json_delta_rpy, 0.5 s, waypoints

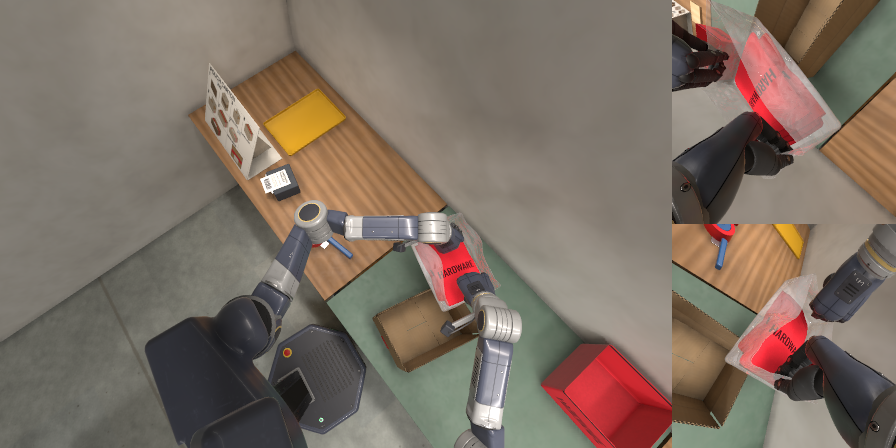R 605 1 367, 27 -28 -92, 27 94 -20, 0, tips 15 40 125, 22 50 125, 4 48 126, -12 47 121, -28 49 109. L 647 205 367, 49 53 -69, -13 83 55, 0, tips 15 -41 125, 20 -52 126, 5 -48 126, -13 -48 122, -28 -49 109. Base. Camera 262 87 1266, 14 31 -94, 86 -51 -4

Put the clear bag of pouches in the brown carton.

{"right": {"position": {"x": 9.7, "y": -23.4, "z": -18.1}, "rotation": {"roll": -3.4, "pitch": 3.8, "yaw": 24.1}, "thumb": {"thumb_x": 1.8, "thumb_y": 17.5, "thumb_z": -6.4}, "index": {"index_x": -1.2, "index_y": -8.7, "index_z": -2.9}, "middle": {"middle_x": 1.1, "middle_y": -5.3, "middle_z": -2.6}, "ring": {"ring_x": 0.0, "ring_y": 0.6, "ring_z": 0.0}, "little": {"little_x": 0.5, "little_y": 0.9, "little_z": 0.0}}, "left": {"position": {"x": -76.8, "y": -31.2, "z": -18.4}, "rotation": {"roll": -1.0, "pitch": 9.2, "yaw": 21.7}, "thumb": {"thumb_x": 1.7, "thumb_y": -16.9, "thumb_z": -6.4}, "index": {"index_x": -0.7, "index_y": 10.3, "index_z": -3.8}, "middle": {"middle_x": -0.2, "middle_y": 4.8, "middle_z": -2.0}, "ring": {"ring_x": 0.0, "ring_y": 0.1, "ring_z": 0.0}, "little": {"little_x": 0.0, "little_y": -0.2, "little_z": 0.0}}, "base": {"forward": 0.0, "left": -0.1, "turn_left": 0.0}}
